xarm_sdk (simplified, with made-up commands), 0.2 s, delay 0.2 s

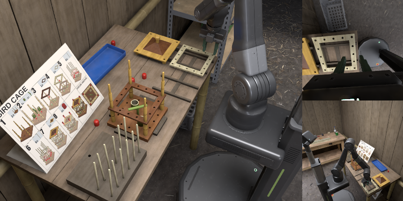R 316 -298 60, 1 0 -100, -100 1 -1, 42. Base. Camera 11 929 1081, 30 -60 -75, -89 -45 0
arm.set_servo_cartesian([316.3, -297.5, 59.6, -179.7, 0.3, -90.3])
arm.set_gripper_position(325)
base.move(0.0, 0.0, 0.0)

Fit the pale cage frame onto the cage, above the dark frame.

arm.set_servo_cartesian([314.0, -301.5, 36.4, -179.8, -0.2, -90.3])
